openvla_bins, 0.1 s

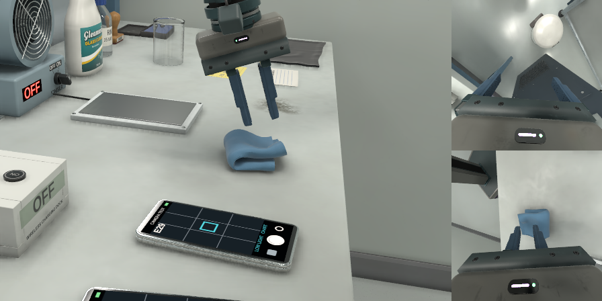R 45 -52 703, 26 88 39, -97 25 6, 26. L 235 324 -150, -7 91 41, 58 37 -73, 110. Camera 314, 7 -91 -41

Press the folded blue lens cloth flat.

127 128 127 128 128 128 60 128 128 128 128 128 128 255
